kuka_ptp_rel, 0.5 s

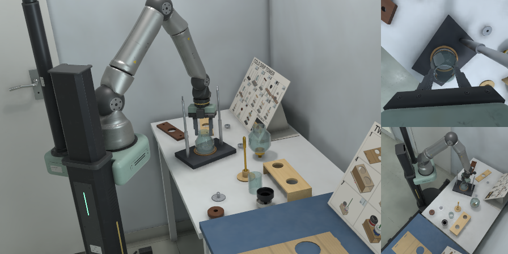R joints 26 38 -1 121 -6 24 -31, 402 -194 109, -8 -2 -100, 17 -98 0, 50. Torso joints 550. Base. Camera -1237 -926 954, 82 40 -41, 40 -91 -9

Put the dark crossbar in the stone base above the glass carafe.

PTP_REL {A1 0.03, A2 -0.47, A3 0.05, A4 0.07, A5 0.04, A6 0.49, A7 -0.02}
GRIP(64.5)
